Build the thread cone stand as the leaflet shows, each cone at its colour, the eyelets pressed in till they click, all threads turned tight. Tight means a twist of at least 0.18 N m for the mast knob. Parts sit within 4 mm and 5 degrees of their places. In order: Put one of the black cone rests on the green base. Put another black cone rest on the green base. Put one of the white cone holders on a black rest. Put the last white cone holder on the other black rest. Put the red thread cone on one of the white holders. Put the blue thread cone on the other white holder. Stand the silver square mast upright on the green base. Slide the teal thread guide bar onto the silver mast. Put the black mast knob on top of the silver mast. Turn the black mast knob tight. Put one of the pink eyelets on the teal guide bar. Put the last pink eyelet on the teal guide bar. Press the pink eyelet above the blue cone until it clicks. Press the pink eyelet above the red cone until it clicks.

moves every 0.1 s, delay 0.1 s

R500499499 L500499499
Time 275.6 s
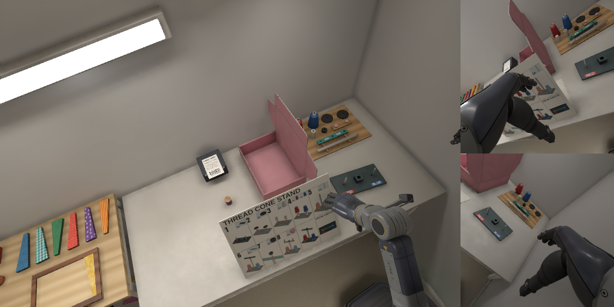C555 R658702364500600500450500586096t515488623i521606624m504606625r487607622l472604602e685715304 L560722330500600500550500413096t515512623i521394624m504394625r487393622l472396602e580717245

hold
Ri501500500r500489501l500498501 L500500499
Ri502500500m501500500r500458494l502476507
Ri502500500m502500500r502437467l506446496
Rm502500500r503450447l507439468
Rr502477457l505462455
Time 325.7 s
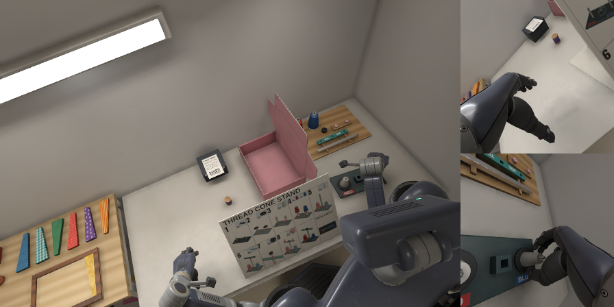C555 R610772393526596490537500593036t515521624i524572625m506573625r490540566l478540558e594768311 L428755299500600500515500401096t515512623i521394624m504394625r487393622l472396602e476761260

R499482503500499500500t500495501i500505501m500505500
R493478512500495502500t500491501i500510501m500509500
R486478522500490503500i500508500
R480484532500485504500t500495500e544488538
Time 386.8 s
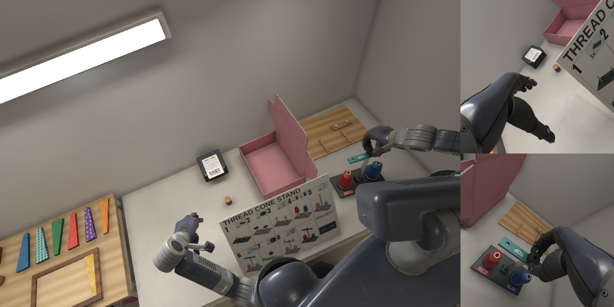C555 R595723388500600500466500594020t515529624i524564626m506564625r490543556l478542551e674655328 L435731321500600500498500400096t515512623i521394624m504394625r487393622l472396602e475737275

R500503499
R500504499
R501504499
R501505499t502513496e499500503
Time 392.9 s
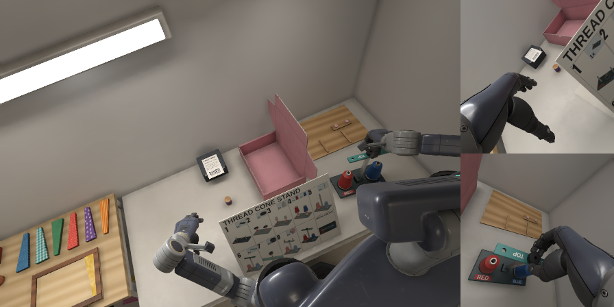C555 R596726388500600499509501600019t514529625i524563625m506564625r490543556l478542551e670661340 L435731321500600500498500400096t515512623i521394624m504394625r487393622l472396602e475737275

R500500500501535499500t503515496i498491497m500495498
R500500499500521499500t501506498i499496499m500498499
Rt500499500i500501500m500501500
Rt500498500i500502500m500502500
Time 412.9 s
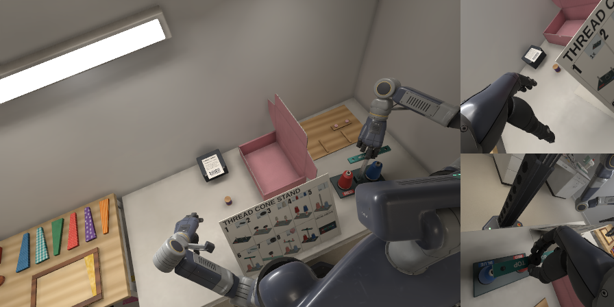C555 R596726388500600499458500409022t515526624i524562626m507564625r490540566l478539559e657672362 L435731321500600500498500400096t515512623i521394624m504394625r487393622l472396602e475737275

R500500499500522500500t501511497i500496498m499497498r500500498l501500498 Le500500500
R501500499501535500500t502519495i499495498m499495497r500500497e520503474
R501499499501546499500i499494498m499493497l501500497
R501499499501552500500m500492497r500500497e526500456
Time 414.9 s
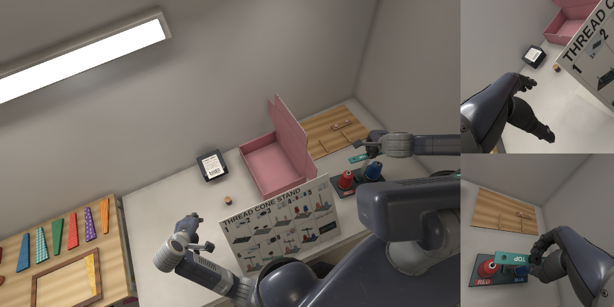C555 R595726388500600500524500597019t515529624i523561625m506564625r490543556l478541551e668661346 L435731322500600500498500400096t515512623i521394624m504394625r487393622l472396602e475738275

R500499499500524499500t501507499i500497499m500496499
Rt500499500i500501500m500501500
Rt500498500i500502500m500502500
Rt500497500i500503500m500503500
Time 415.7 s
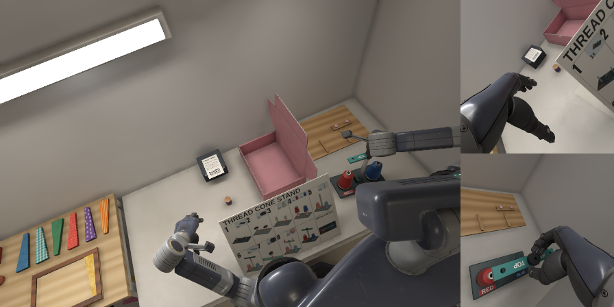C555 R595726389501600500550500587029t514524624i524566625m506569625r490543556l478541551e658663360 L435731322500600500498500400096t515512623i521394624m504394625r487393622l472396602e475737275

R501499498500492500500t501500500r500498507l501498506
R501499498500477500500l500499503e520492473
R501500498499464501500r499500504l500500503
R501500498499455501500r500500502l500500502e529489441
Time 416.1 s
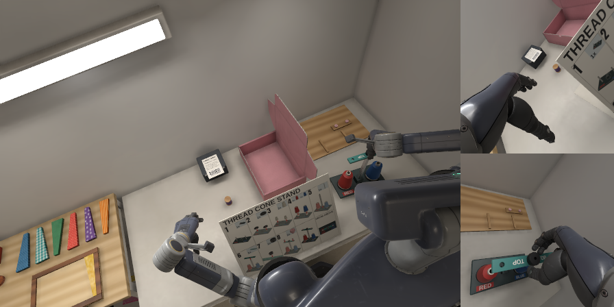C555 R595726389501600499529500596032t515523624i524571625m507570625r490540563l478540556e662662355 L435731322500600500498500400096t515512623i521394624m504394625r487393622l472396602e475737275

R501499499500454500500r500500502
R501499499500460500500
R500499500500466501500r500500502l501500501e505477468
R500500500500468501500e501480478
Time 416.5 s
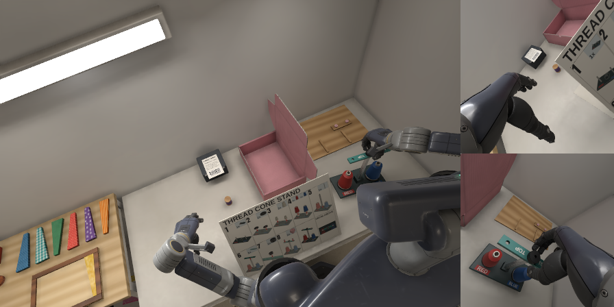C555 R596727388502600499468502595032t515524624i524571625m507570625r490541565l478540558e673657333 L435731321500600500498500400096t515512623i521394624m504394625r487393622l472396602e475737275

R500499500500469501500
R501499500500470501500l500499501
R501499500501471501500e506523495
R500499499500468501500
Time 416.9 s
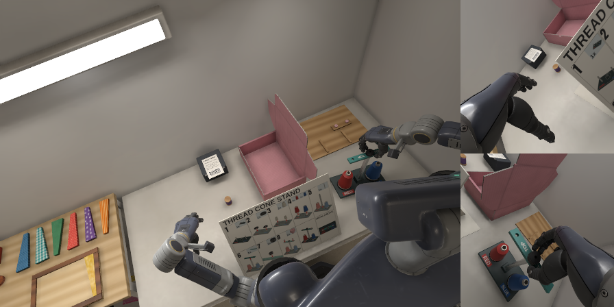C555 R596726389501600499429502571032t515524624i524571625m507570625r490541566l479539559e673651326 L435731322500600500498500400096t515512623i521394624m504394625r487393622l472396602e475737275

R500499498500463500500
R500500499500459500500
R500500499500454500500
R499500499500449500500e487521541
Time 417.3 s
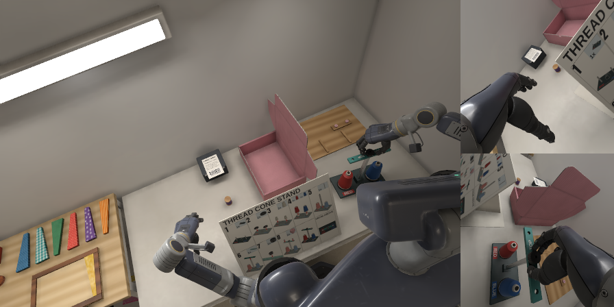C555 R596726389501600500401501513032t515524624i524571625m507570625r490541566l479539560e674671333 L435731322500600500498500400096t515512623i521394624m504394625r487393622l472396602e475737275

R499500499499447500500
R500499499499448500500e478505548
R500499498500448500500e475498546
R500500498500449500500t500503500i500496500m500496500
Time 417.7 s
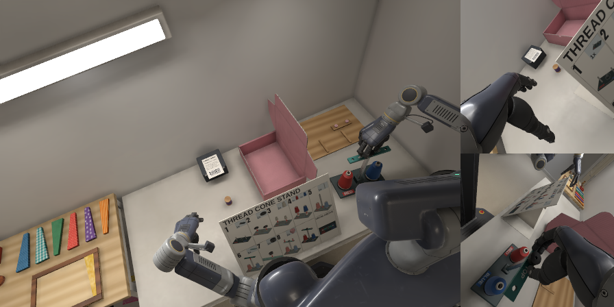C555 R595726389500600499415500447032t515524624i524571625m507570625r490541566l479539560e668674347 L435731322500600500498500400096t515512623i521394624m504394625r487393622l472396602e475737275

R501500498500457500500t500504500i500495500m500495500e474496536
R501499499500469499500i500495500m500495500
R501499499500483499500t500503500i500495500m500495500
R500499499500495500500t500503500i500495500m500495500
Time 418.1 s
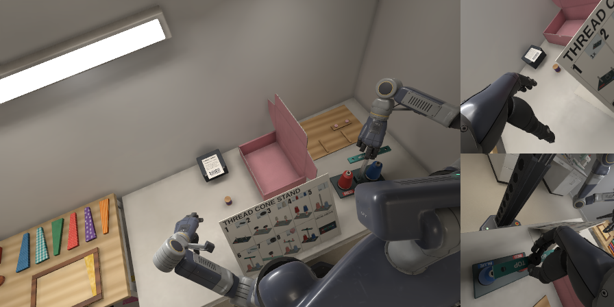C555 R595726389501600499458500409023t515527624i524565625m507565626r490541566l479539560e657673362 L435731322500600500498500400096t515512623i521394624m504394625r487393622l472396602e475738275

R501500498500501500500t500498500i500495500m500500499
R501500498501504500500i500494500m500501500
R500500499501514500500t500504499i500498499m500497499r500500499
R500500500500526500500t501512498i499497499m500494499r500500497l500501498e513500484
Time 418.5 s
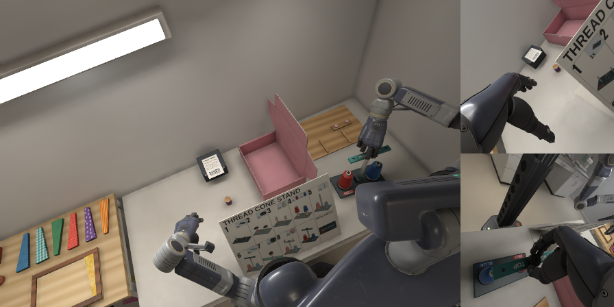C555 R595726389500600500450500413022t515525624i524560626m507564625r490541566l479539560e658673360 L435731322500600500498500400096t515512623i521394624m504394625r487393622l472396602e475738275

R500500499500539500500t501513497l501500497
R501499498501548499500t502512498i499497499m499494498r500500497l501501497e525501462
R501499498501552500500t502513497i499495498m499492497r500500497l501501497e525498456
R501500499501553500500t502514497i499494498m499491497r500500497
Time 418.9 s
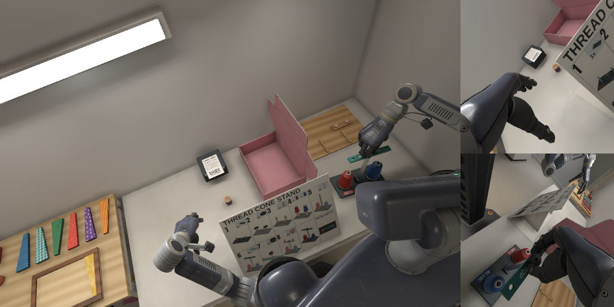C555 R596726388501600500411501454020t515528624i524561625m506564626r490541563l479539557e666673350 L435732322500600500498500400096t515512623i521394624m504394625r487393622l472396602e475737275

R501500500501553500500t502516495i499493497m500490496r500500497l500500498e517489455
R500499499501552500500t502517495r500500497l500500498
R500499499501546500500i499493498l500500498
R500499499501540500500r500501497l500501498e502464480
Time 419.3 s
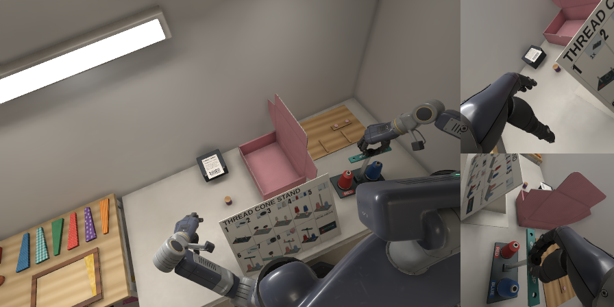C555 R596726389501600499404501529019t515528624i524560625m507563626r490541559l479540554e674669331 L435731322500600500498500400096t515512623i521394624m504394625r487393622l472396602e475737275

R500499499501536500500e496452490
R500500498500533500500e495469497
R499499498500530500500r499501499l500501499e497485501
R500499499500529500500
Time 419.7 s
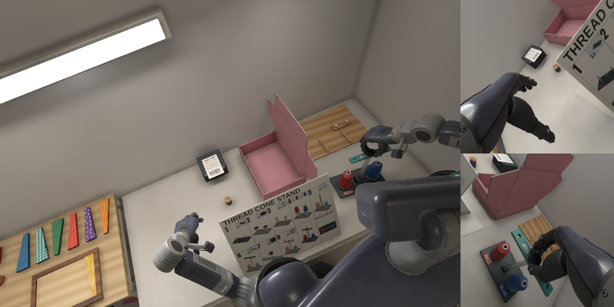C555 R596726388501600499432502573019t515528624i524560625m507563626r490541557l479541552e674654326 L435731322500600500498500400096t515512623i521394624m504394625r487393622l472396602e475737275

R500500499500530500500
R500500499501534500500
R500499500501536500500
R501499500501540500500e488513543
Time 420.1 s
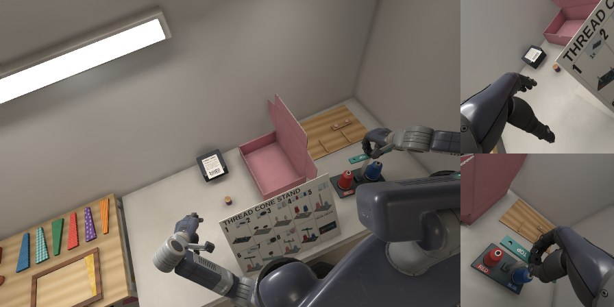C555 R595727388501600499472501596019t515528624i524560625m507563626r490542557l478542551e673654330 L435731321500600500498500400096t515512623i521394624m504394625r487393622l472396602e475738275

R500499500501546500500
R500499500501546500500e470508561
R500499500500539500500
R500499499500527499500t501509498i499496499m499494498
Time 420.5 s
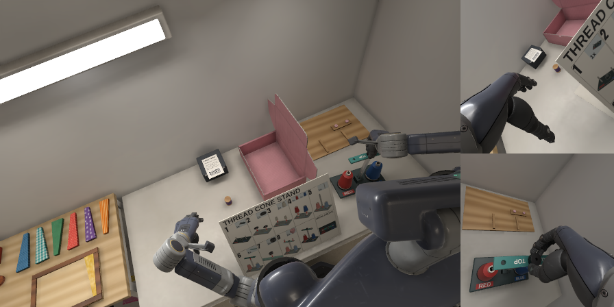C555 R596726389500600500535500594019t515528624i524560625m507564626r490542557l478542551e664659351 L435731322500600500498500400096t515512623i521394624m504394625r487393622l472396602e475738275

Rt500501500i500499500m500499500
Rt500499500i500501500m500501500
Rt500498500i500503500m500503500
Rt500497500i500504500m500504500
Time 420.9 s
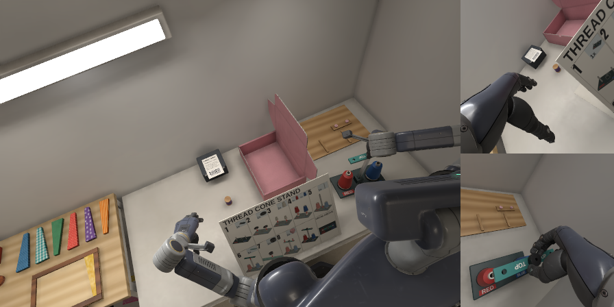C555 R596726389501600500550500587022t515526624i524562626m507565626r490542557l478542551e658661360 L435731321500600500498500400096t515512623i521394624m504394625r487393622l472396602e475738275

Rt500495500i500508500m500506500r500500502l500499501
Rt500497500m500504499r500497503l500498504
Rt500499500r500499506l500499504
R501499498500496500500r500499504
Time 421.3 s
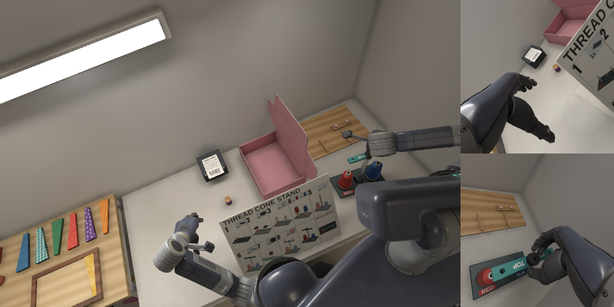C555 R595726389501600500550500587032t515523624i524569626m507571625r490540559l478540554e658661360 L435731322500600500498500400096t515512623i521394624m504394625r487393622l472396602e475738275

R501499498500482500500l501500502
R500500499499468501500r500500502e526491461
R501500499499458501500r500500502l500500502
R501499499500454500500r500500502l500500502e527489441
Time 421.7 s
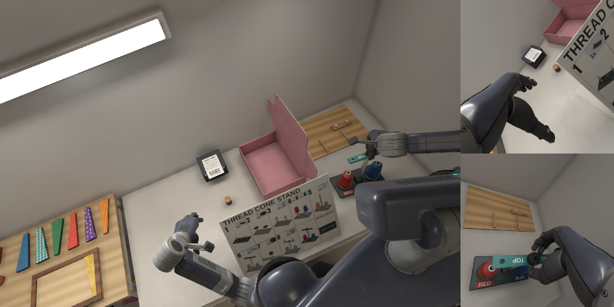C555 R595726389501600499519501598033t515523624i524570626m507571625r490540563l478540557e664659351 L435731322500600500498500400096t515512623i521394624m504394625r487393622l472396602e475737275

R501499498500458500500r500500502
R500500499500464501500r500500502e508485464
R500500500500468501500l501499501e504489474
R500499500500469501500
